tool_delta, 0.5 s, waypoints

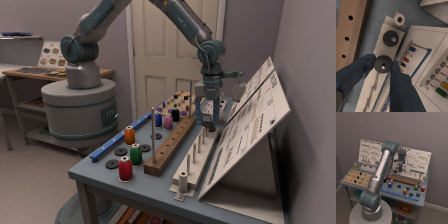R 168 313 688, 11 99 -3, 95 -11 -30, 39. Base. Camera 395, 0 37 93, 100 -1 0

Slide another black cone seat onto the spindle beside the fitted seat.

R500495541500500500491 B500500500
